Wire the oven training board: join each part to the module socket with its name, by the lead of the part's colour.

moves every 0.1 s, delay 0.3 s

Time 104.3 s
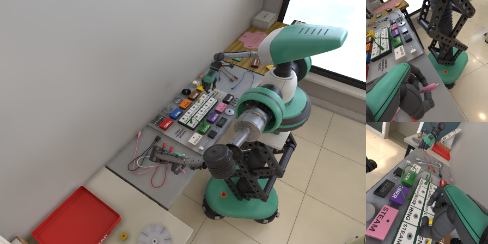C548 R552746533503598481444486419015t517526606i517568608m507543575r490540566l478540559e644702572 L498762400518595475433493426001t518465606i518443608m507455562r490457556l478458551e532677358

R537509538500481509500 L492521504498511494500
R537509538500481510500 L497517503e493514514
R537509537500481510500 L499514501
R537509536501482510500e514489501 L500513501
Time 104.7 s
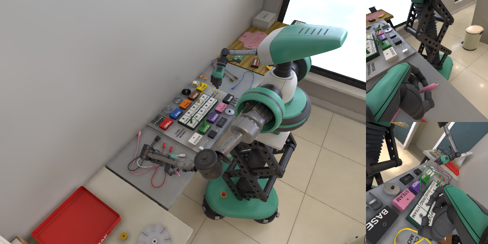C548 R566749547495598479469478408015t517526606i517568608m507543575r490540566l478540559e655699572 L493770401524592468419500441001t518465606i518443608m507455562r490457556l478458551e526696369

R534509533502482510500 L500510500
R531509530502482511500 L500507500t501488494i503512492
R527508526503482511500 Lt500496499i501505498
R524507524503483511500 Lt500501500i500499500
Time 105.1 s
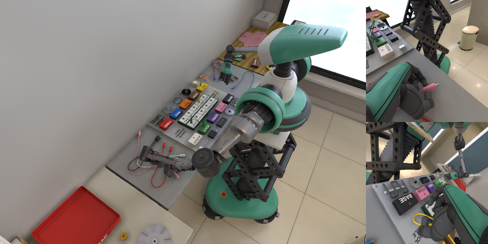C548 R581752562485596477496476403015t517526606i517568608m507543575r490540566l478540559e661695572 L493775402523591467419500442001t518465606i518443608m507455562r490457556l478458551e525699371

R521507520504483511500 Lt500501500
R518509517504483511500 L500499500t500502500i500498500
R514514513505483510500 L500498500t500503501i500498500
R510520510506483510500 L500495500t500506499i499493499m500501502r500501501l500501501
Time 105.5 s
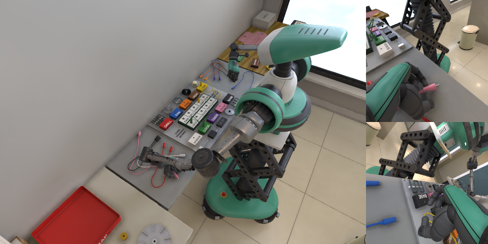C548 R589755570476594476519480404015t517526606i517568608m507543575r490540566l478540559e664694571 L493776402523591467419500442003t518467607i518442608m507455562r490457556l478458551e525699371

R507525506506483510500 L500485500t500506500i499492499m500501506r500500503l501502503
R505527503505485510500 L500476500t499503500r500502505l501502505
R503525501504490507500 L500481500m500500506r500501503
R501520501503495503500 L501492500m499500506r500503504
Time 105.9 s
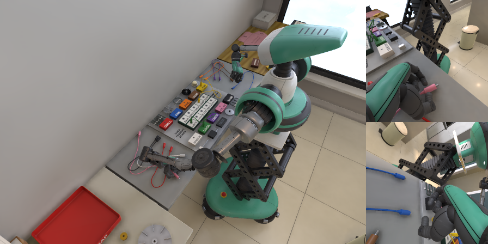C548 R595763575467591476546494412015t517526606i517568608m507543575r490540566l478540559e665694571 L493773402523591467419499442012t518473606i518435608m507456565r490458558l478460552e525698370

R500511500501498501500 L500499500r500502504l500500502
R499504500 Lm500500503
Ll500500502
Lr500499501l500500502
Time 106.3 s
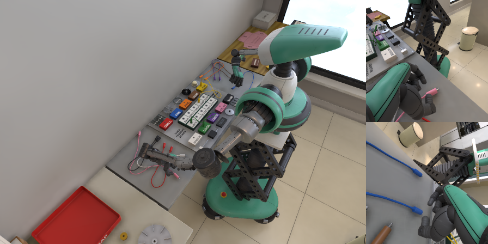C548 R595771576463590476555500417015t517526606i517568608m507543575r490540566l478540559e664697570 L493769402523591467419499442014t517474607i517433607m506456573r490461563l479461557e526695369

Lr500499501
R501502500 Lr500499501
R501506500500499500500
R501512500500498500500
R501515501
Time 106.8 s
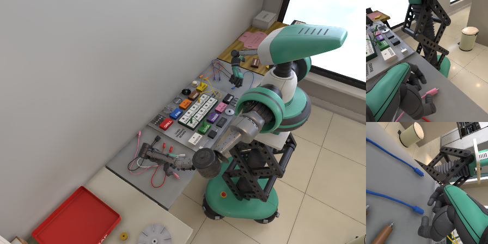C548 R595771576463590476555500417015t517526606i517568608m507543575r490540566l478540559e664697570 L493769402523591467419499442014t517474607i517433607m506456574r490460565l478461559e526695369

R500515500
R500511500
R500506499
R501502500
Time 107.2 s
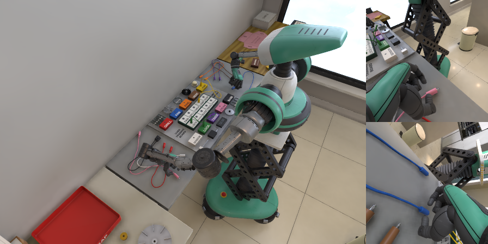C548 R595777576463590475556500417015t517526606i517568608m507543575r490540566l478540559e662700570 L493769402523591467419499442014t517474607i517433607m506456574r490460566l478461559e526695369

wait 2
R500501501t501504500i501495500
hold
Rt500503500
Rt500502500i500496501
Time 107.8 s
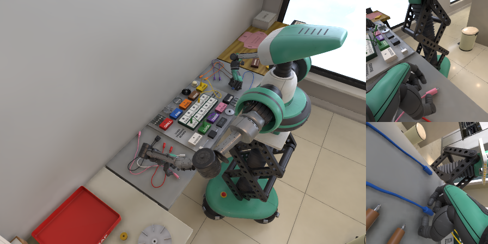C548 R595778576463590475556500417014t517526606i517568607m507543575r490540566l478540559e661701570 L493769402523591467419499442014t517474607i517433607m506456574r490460566l478461559e526695369

Rt500502500i500496501
Rt500502500i500496501
Rt500503500i501495500
Rt500503500i501495500
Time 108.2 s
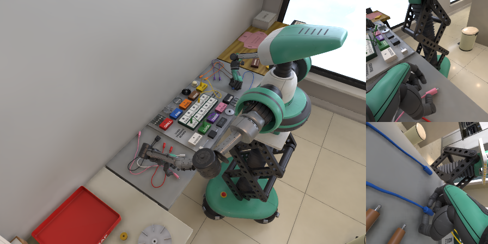C548 R595778576464590475556500417008t518530606i518563607m507543575r490540566l478540559e661701569 L493769402523591467419499442014t517474607i517433607m506456574r490460566l478461559e526695369

Rt500499500i500499500
R500502501t500503498i500497498m500500498r500500498l500500499
Rt501508496i501493496m500500497r500500497l500500497
Rt501510495i502491495m500500497r500500497l501500497
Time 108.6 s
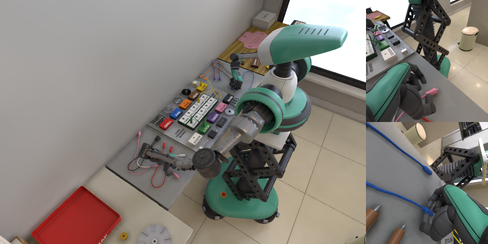C548 R595778576464590475556500417003t518533607i519559608m507543575r490540566l478540559e661701570 L493769402523591467419499442014t517474607i517433607m506456574r490460566l478461559e526695369

Rm500500497r500500497
R500500500t501509496i502490495m500500497r500500497l501501498
R500498500m500500497r500500497l500500498
R500495500m500500497r500500497l500500498
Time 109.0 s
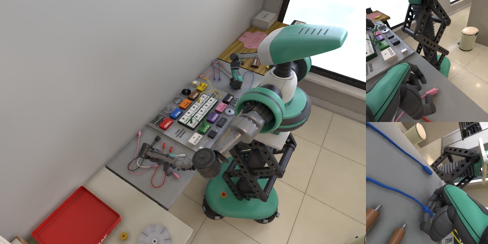C548 R595778576463590475556500417002t518534605i519559607m507543571r490540563l479540557e661701570 L493769402523591467419499442014t517474607i517433607m506456574r490460566l478461559e526695369

R500495500t500505498i501492497m500500497r500501497l500500498
Rt500503499i501495498m500500497l500501498
R500499500m500500497r500501498l500501498
Rm500500497r500501498l500501498
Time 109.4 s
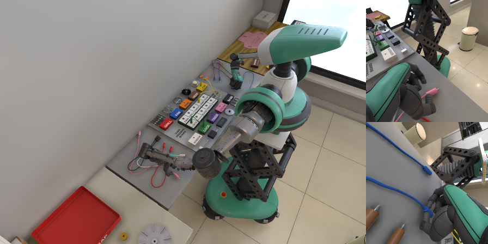C548 R595777576464590475556500417001t518534605i519558607m507544568r490540560l479540554e662701570 L493769402523591467419499442014t517474607i517433607m506456574r490460566l478461559e526695369

Rm500501498
R500495500t500505498i501493496r499501499 L500495500
R500485500r499501499 L500486500
R500476500500503500500t500507498i501492496e508485504 L500476500500498500500
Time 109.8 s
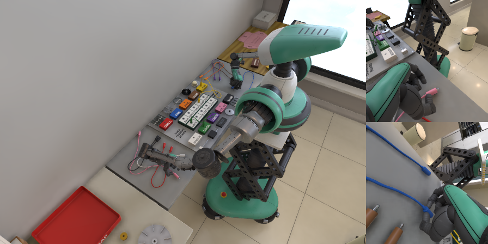C548 R595777576463590475556500417002t518534606i519558608m507544564r490542557l478541551e662700570 L493769402523591467419499442014t517474607i517433607m506456574r490460566l478461559e526695369

R499470501499509500500e511481504 L500468500499495501500
R498469502498514500500 L500470500497490503500
R497467503498518500500 L500478500495485505500
R497465504498520499500 L501490500494481505500
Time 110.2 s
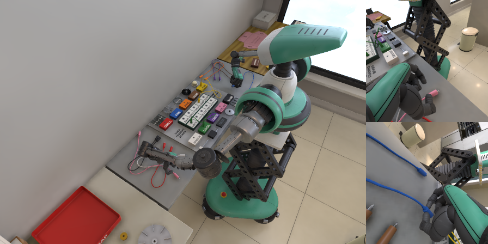C548 R595772576463590476555500417002t518534606i519558608m507544563r490542556l478541551e663697570 L493764402523591467419499441014t517474607i517433607m506456574r490460566l478461559e526693367

R495458505498521499500 L501496500494481505500
R493451505499521500500t501507496i502491494 L501499500494481506500
R493445506500520500500 L501500499494481506500
R494442507500518500500t501509496i502489494 L501500499494481506500
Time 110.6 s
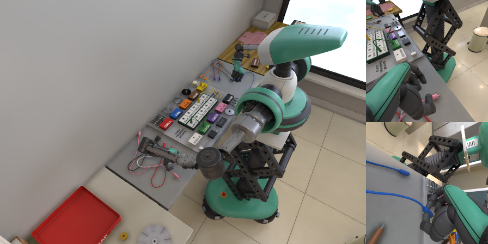C548 R594757578459590484531498405002t518534606i519558608m507544563r490542556l478541551e672686570 L493755402525591466434490425014t517474607i517433607m506456574r490460566l478461559e529683361

R494441507501517500500t501510496i501488493 L501500499494481506500
R494441507501516500500t501512495i500487492 L501500500494481507500
R494441508501515501500t501514493i500485490 L501500500494482507500
R495441508502515501500t502515492i500484489 L501499500494482507500
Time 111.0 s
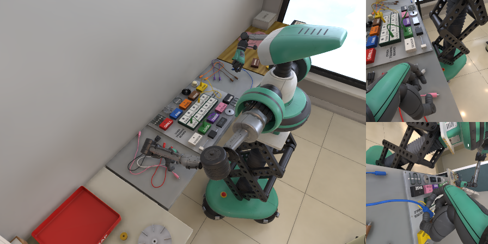C548 R592738580457590495507498400001t518535606i521558608m507544563r490542556l478541551e677676569 L493754402526590465454480413014t517474607i517433607m506456574r490460566l478461559e531677358

R496442508502515501500t502513494i500486490 L501499499494482507500
R496442508503515501500t503508497i501489493m500501499r500501499 L501499499493482507500
R497442508503514502500t502506497i501491494l500501500 L501500499493482507500
R499441508504514502500t502508496i501489493 L501500500493482507500
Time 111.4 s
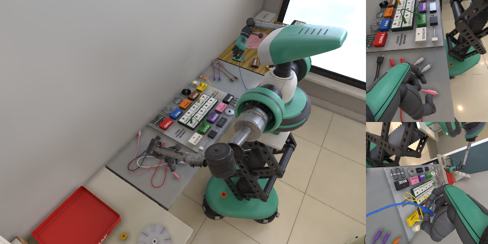C548 R589711585457590508483501402001t517535606i520557608m507544563r490542556l478541551e683665565 L494754402527589464484467407014t517474607i517433607m506456574r490460566l478461559e536666355

R500441509504514502500t501510495i501488492 L501500500494481507500
R501442510505514503500t502512495i503487492 L501499500494482507500
R502443510505514503500t501514493i503486490 L501499500494482507500
R504444510505514504500t501513494i503487491e473530519 L501500500493482507500
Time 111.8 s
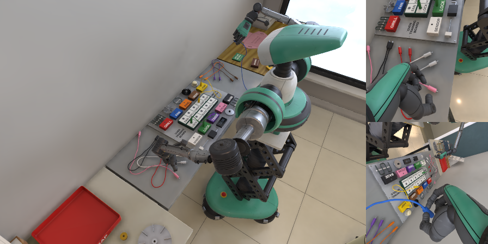C548 R588687588459589521463505407002t519534606i518557608m507545562r490543555l478542551e684663564 L494755401528588463511458410014t517474607i517433607m506456574r490460566l478461559e538659354

R505445511505514505500t501510496i503489493e460530521 L501500500493482507500e506487500
R506444512506514505500t501512495i503487492 L500499500493482508500
R507444511508513505500t501513494i500485490 L501500500494482508500
R509445511509513507500t502515493i499484489 L500500500494482508500
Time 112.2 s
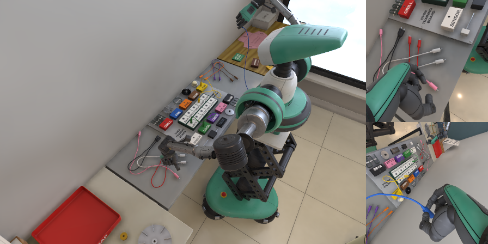C548 R589667592460585534448509415002t519535606i519557608m507545562r490543555l478542551e678670568 L494755401529588463535454418014t517474607i517433607m506456574r490460566l478461559e540654354

R511447511509514509500t502515492i503484489e486484504 L501500500494482508500
R512454510509515510500e500484500 L501500500493482508500
R513462510510515511500e509488497 L501500500493482508500
R511473508510514512500 L500500500493482508500
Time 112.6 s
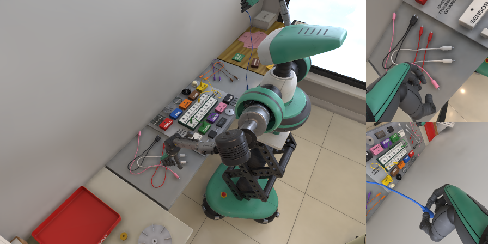C548 R593642599461576551430512429001t518535606i519557608m507545562r490543555l478542551e661671575 L494755401529588462561452437014t517474607i517433607m506456574r490460566l478461559e541649356

R509482506510513513500t501511495i502488492 L499500500494482508500
R507490503508512513500t500506498i501492495 L499500500494482508500
R505496501507510511500i500491494 L500500500494482508500
R503503499503506508500t501507497i500491494 L500500500494482509500
